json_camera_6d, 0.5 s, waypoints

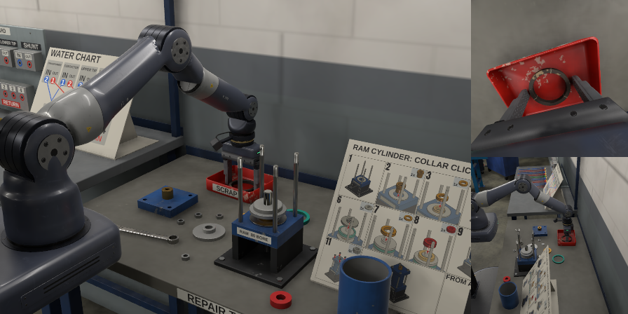R 20 75 1595, 2 93 37, -78 -22 59, 90. Base. Camera 665, -2 -93 -36
{"arm": {"position": [0.020, 0.075, 1.595], "rotation": [-0.625, 0.295, -0.722, -0.780, -0.218, 0.586], "gripper": 0.090}, "base": [0.000, 0.000, 0.000]}

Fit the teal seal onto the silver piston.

{"arm": {"position": [0.019, 0.040, 1.581], "rotation": [-0.625, 0.297, -0.722, -0.780, -0.216, 0.587], "gripper": 0.090}, "base": [0.000, 0.000, 0.000]}
